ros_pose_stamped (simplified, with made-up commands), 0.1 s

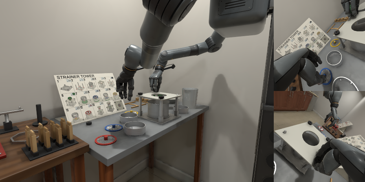R 505 -155 158, 0 -2 -100, 3 100 -2, 20, tips 15 28 123, 25 66 125, 6 64 124, -14 43 56. L 470 197 165, -2 2 -100, -94 35 2, 38, tips 17 -19 124, 26 -74 124, 6 -74 124, -13 -40 66. Base. Camera -35 775 312, 60 -79 -15, -80 -61 0
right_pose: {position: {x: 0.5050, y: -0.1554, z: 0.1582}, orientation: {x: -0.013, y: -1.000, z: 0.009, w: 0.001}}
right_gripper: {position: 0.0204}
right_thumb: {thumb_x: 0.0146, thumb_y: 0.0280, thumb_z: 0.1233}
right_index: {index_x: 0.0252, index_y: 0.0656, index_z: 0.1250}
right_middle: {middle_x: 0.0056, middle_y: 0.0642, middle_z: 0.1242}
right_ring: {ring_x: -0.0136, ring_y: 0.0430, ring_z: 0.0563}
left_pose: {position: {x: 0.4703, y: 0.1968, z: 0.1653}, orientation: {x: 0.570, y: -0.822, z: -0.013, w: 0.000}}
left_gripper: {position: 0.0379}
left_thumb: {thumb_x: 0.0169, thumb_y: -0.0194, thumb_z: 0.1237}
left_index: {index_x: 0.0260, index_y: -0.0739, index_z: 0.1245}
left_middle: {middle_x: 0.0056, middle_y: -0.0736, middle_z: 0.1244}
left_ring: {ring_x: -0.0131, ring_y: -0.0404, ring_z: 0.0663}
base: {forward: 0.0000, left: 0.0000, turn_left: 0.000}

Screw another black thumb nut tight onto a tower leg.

right_pose: {position: {x: 0.5051, y: -0.1567, z: 0.1570}, orientation: {x: -0.088, y: -0.996, z: 0.009, w: 0.002}}
right_gripper: {position: 0.0054}
right_thumb: {thumb_x: 0.0230, thumb_y: 0.0676, thumb_z: 0.1048}
right_index: {index_x: 0.0232, index_y: 0.0426, index_z: 0.1160}
right_middle: {middle_x: 0.0056, middle_y: 0.0468, middle_z: 0.1152}
right_ring: {ring_x: -0.0135, ring_y: 0.0431, ring_z: 0.0563}
left_pose: {position: {x: 0.4707, y: 0.1965, z: 0.1651}, orientation: {x: 0.570, y: -0.822, z: -0.013, w: 0.000}}
left_thumb: {thumb_x: 0.0167, thumb_y: -0.0192, thumb_z: 0.1239}
left_index: {index_x: 0.0259, index_y: -0.0743, index_z: 0.1248}
left_middle: {middle_x: 0.0056, middle_y: -0.0735, middle_z: 0.1243}
left_ring: {ring_x: -0.0133, ring_y: -0.0407, ring_z: 0.0662}
